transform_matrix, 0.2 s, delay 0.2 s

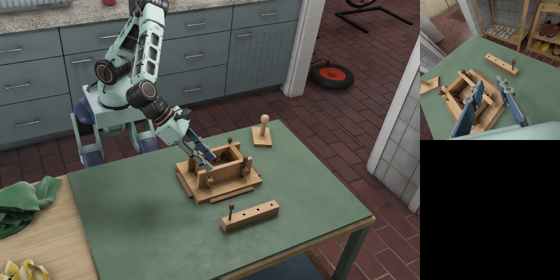R 632 118 178, 42 57 -71, 79 -61 -1, 36. Base. Camera 1457 -332 1017, -68 37 -63, 44 90 6
matrix: 0.434 0.795 0.424 0.632 0.556 -0.607 0.568 0.118 0.708 -0.011 -0.706 0.178; gripper: 0.036
base: 0.000 0.000 0.000

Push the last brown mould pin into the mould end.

matrix: 0.473 0.724 0.502 0.729 0.497 -0.690 0.526 0.118 0.727 0.001 -0.686 0.170
